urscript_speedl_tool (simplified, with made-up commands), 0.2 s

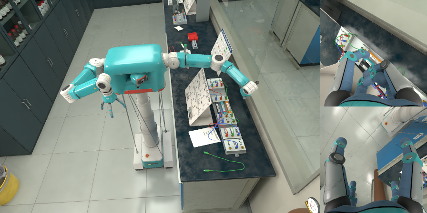R -372 936 858, 0 100 0, 100 0 3, 126, tips 0 -73 123, 72 0 123, 0 72 123, -72 0 123. L 536 1134 1108, 15 80 58, 98 -2 -22, 0, tips 0 -18 96, 20 0 123, 0 17 68, -20 0 123. Base. Camera 2226, -6 74 67, 100 8 0

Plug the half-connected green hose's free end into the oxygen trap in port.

right: speedl(in_tool([0.000, 0.000, 0.000, 0.00, 0.00, 0.00]), a=5)
right: rq_move(0)
right: set_thumb([0.000, 0.000, 0.000])
right: set_index([0.000, 0.000, 0.000])
right: set_middle([0.000, 0.000, 0.000])
right: set_ring([0.000, 0.000, 0.000])
left: speedl(in_tool([0.000, 0.000, 0.000, 0.00, 0.00, 0.00]), a=5)
left: rq_move(255)
left: set_thumb([0.000, 0.000, 0.000])
left: set_index([0.000, 0.000, 0.000])
left: set_middle([0.000, 0.000, 0.000])
left: set_ring([0.000, 0.000, 0.000])
set_base([0.000, 0.000, 0.00])
